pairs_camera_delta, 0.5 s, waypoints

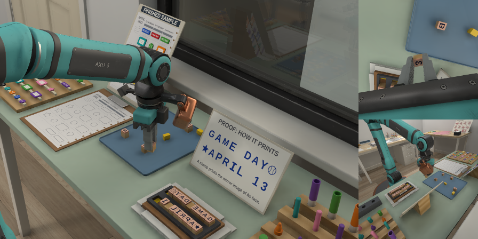R -76 62 1241, -2 84 53, 34 -50 80, 19. Camera 1536, 2 -85 -53

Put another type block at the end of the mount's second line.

position x=+28 y=+82 z=-110 rotation rx=-0.8 ry=+20.9 rz=+12.8 grip=-19
